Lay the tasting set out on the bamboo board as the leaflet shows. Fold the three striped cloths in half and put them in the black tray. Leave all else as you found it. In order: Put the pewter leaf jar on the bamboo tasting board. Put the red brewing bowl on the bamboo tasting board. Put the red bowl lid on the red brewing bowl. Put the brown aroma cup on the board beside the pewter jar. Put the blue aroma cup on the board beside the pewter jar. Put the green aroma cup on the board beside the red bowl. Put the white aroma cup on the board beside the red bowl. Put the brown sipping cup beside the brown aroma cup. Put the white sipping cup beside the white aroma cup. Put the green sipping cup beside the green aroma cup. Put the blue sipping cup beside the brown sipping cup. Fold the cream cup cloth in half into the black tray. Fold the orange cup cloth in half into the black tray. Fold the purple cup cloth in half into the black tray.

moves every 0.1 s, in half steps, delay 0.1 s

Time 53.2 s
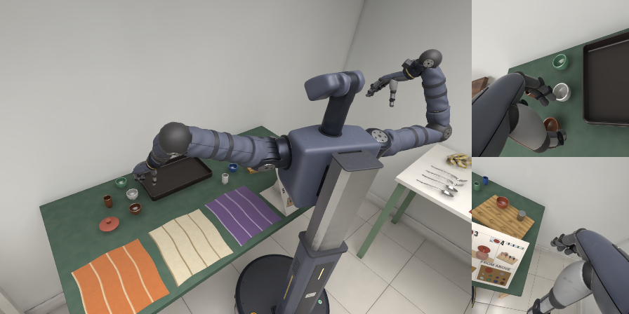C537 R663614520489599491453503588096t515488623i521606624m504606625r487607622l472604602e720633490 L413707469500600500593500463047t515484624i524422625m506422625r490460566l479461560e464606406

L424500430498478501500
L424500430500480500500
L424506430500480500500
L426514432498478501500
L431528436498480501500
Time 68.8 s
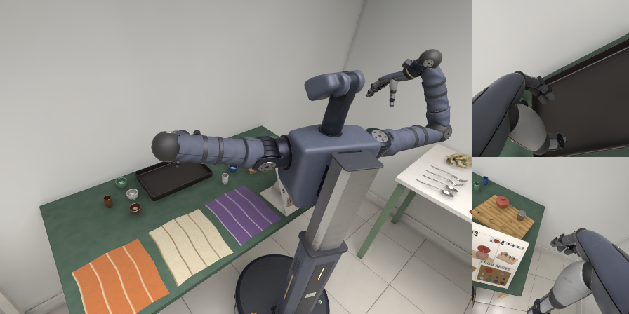C537 R664614520489599491453503588096t515488623i521606624m504606625r487607622l472604602e720633490 L433706504500600502578501438054t514487624i524419626m507418626r490460566l478461560e455621417

L412500444498480501500
L410500445497480499500
L411500446497480499500
L411500446500480500500
L410498445501480502500
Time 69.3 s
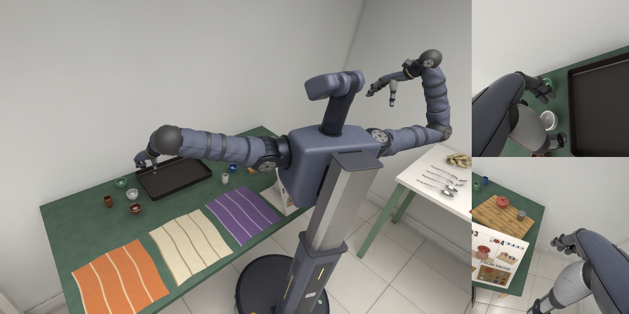C537 R663614520489599491453503588096t515488623i521606624m504606625r487607622l472604602e720633490 L409706489501600501589500454054t514487624i524419626m507418626r490460566l478461560e457614415

L412500444498478501500
L412502444498478501500
L411506446498480501500
L411510446498480501500
L415522449500482500500
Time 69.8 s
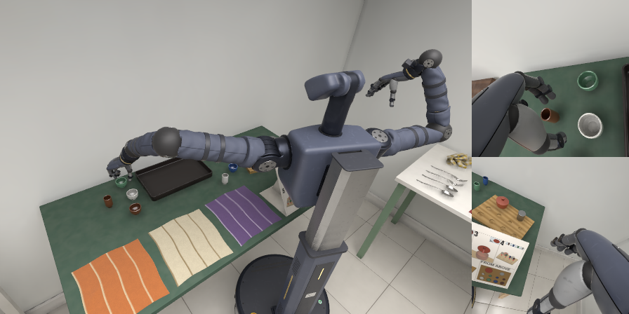C537 R664614520489599491453503588096t515488623i521606624m504606625r487607622l472604602e720633490 L384707474500600500596500472054t514487624i524419626m507418626r490460566l478461560e456617416

L423536453500482500500
L439546463498486501500
L464552478498492501500
L483548489499496503500
L495536496
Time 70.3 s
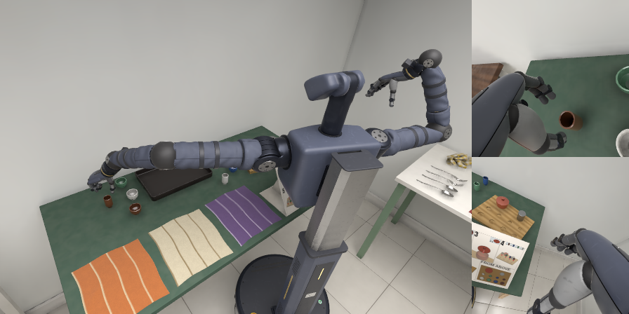C537 R663613520489599491453503588096t515488623i521606624m504606625r487607622l472604602e720633490 L368718464501600500599499485054t514487624i524419626m507418626r490460566l478461560e452632420

L500522500
hold
L500502500500500500500
hold
hold
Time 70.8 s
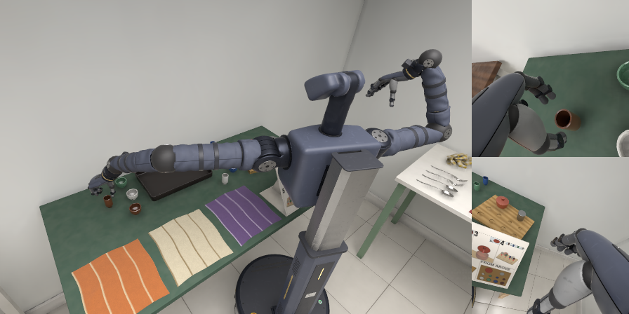C537 R663614520489599491453503588096t515488623i521606624m504606625r487607622l472604602e720633490 L367722463500600500599500485054t514487624i524419626m507418626r490460566l478461560e452636422

L501514502
L501528502
L501536502
L500534500
L500530500
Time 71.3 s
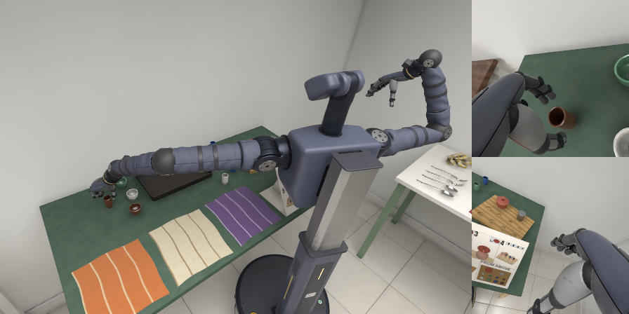C537 R663614520489599491453503588096t515488623i521606624m504606625r487607622l472604602e720633490 L368728464500600500599500485054t514487624i524419626m507418626r490460566l478461560e451640423

L499520498
L500510500
L500502500
hold
hold
Lt501495500i500504500m500505500
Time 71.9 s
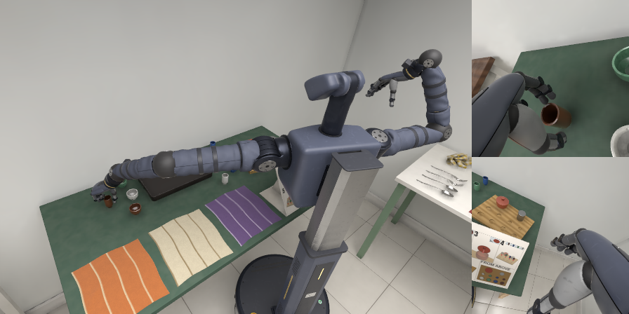C537 R663614520489599491453503588096t515488623i521606624m504606625r487607622l472604602e720633490 L368732464500600500599500485054t514487624i524419626m507418626r490460566l478461560e451644424

Lt501494500i500505500
Li500505500m500505500
Lt500496500i500506500m500505500
Lt500497500i500506500m500505500
Lt500497500i500506500m500505500
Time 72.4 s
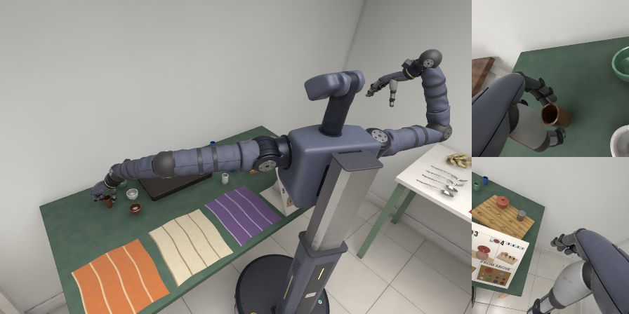C537 R663614520489599491453503588096t515488623i521606624m504606625r487607622l472604602e720633490 L368732464500600500599500485040t515481624i524426626m507426626r490460566l478461560e451644424

Lt500497500i500506500m500506500
Lt500497500i500506500m500506500
Lt500496500i500506500m500506500
Lt500501500m500506500
Li500501499m500503499
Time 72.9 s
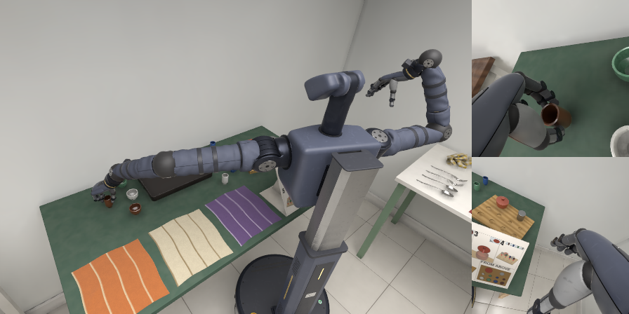C537 R663614520489599491453503588096t515488623i521606624m504606625r487607622l472604602e720633490 L367732464500600500599500485029t515478624i524434626m507434626r490460566l478461560e451644424

Lt500495499i499503499l501500499
Lt501488498i499504499m500502499r500500498l501499498
Lr500500497l501500497
Lt500491499i499505499r500500497l501500497
Lr500500497
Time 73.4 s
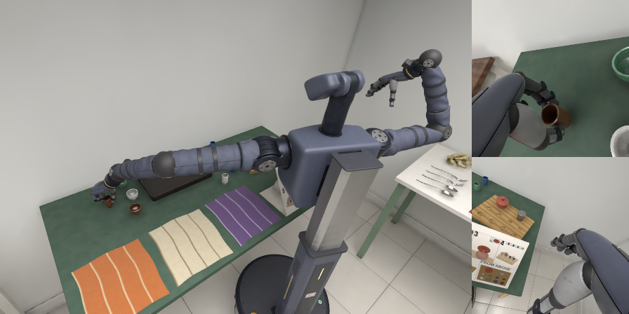C537 R663614520489599491453503588096t515488623i521606624m504606625r487607622l472604602e720633490 L368732464500600500599500485028t515477624i524434626m507435626r490460564l479461557e451644424

Lr500500497l500500498
Lm499504498r500500497l500500498
hold
L500498500t501491498r500499497l500499498
L500486500t501490498l500499498
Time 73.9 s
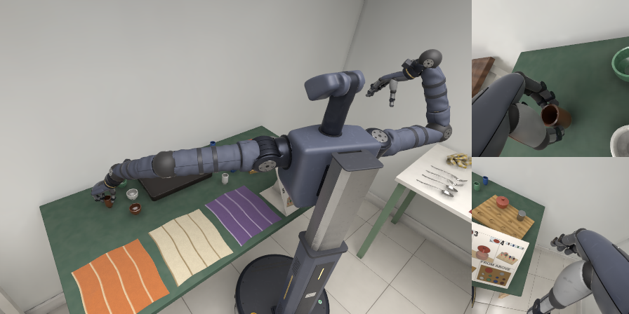C537 R663614520489599491453503588096t515488623i521606624m504606625r487607622l472604602e720633490 L368732464500600500599500485027t515478624i524435626m506436625r490460560l479461554e451644424

L500470500i499506499l500499498
L500452500r499499498
L504438499t501490498l500499499
L517424508500504500500r500499499l500499499
L536420517500508500500t501489498i500506498r500498499
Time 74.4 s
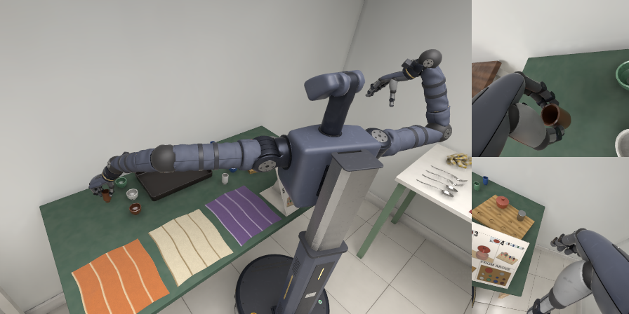C537 R663613520489599491453503588096t515488623i521606624m504606625r487607622l472604602e720633490 L368720464500600500599500485027t515477624i524435626m506435625r490458557l478459552e452636422

L559432528500514500500i499507498m500504499
L579452536499518498500t501488498
L591470543501522497500
L593484546502522499500m500505498
L594494548500522500500
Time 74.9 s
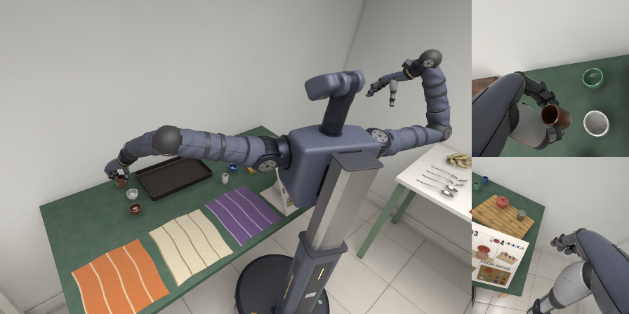C537 R664614520489599491453503588096t515488623i521606624m504606625r487607622l472604602e720633490 L387706473499600500595500469027t515477624i524435626m506435625r490457556l478458551e456615417

L596500546499524498500
L596502546501524497500
L596500546502522499500
L596500546502522499500
L593500546499522498500
